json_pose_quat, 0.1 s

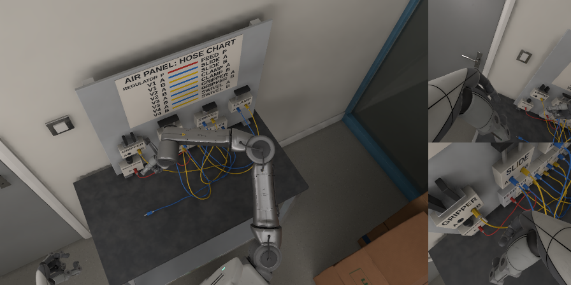R 655 -108 247, 25 69 -67, 24 -72 -65, 13, tips 16 30 122, 18 71 124, 7 47 80, -11 43 71. L 463 278 448, 15 -80 -59, -97 -24 8, 13, tips 16 -30 122, 18 -72 123, 7 -47 80, -11 -43 71. Base. Camera 10 137 1598, 36 -35 -87, -66 -75 2
{"right": {"position": [0.655, -0.108, 0.247], "rotation": [0.368, -0.912, -0.067, -0.166], "gripper": 0.013, "thumb": [0.016, 0.030, 0.122], "index": [0.018, 0.071, 0.124], "middle": [0.007, 0.047, 0.080], "ring": [-0.011, 0.043, 0.071]}, "left": {"position": [0.463, 0.278, 0.448], "rotation": [0.308, 0.712, -0.536, 0.334], "gripper": 0.013, "thumb": [0.016, -0.030, 0.122], "index": [0.018, -0.072, 0.123], "middle": [0.007, -0.047, 0.080], "ring": [-0.011, -0.043, 0.071]}, "base": [0.000, 0.000, 0.000]}

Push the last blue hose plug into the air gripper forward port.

{"right": {"position": [0.637, -0.093, 0.233], "rotation": [0.343, -0.914, -0.139, -0.166]}, "left": {"position": [0.463, 0.279, 0.448], "thumb": [0.017, -0.030, 0.123], "middle": [0.007, -0.047, 0.079], "ring": [-0.011, -0.044, 0.070]}}
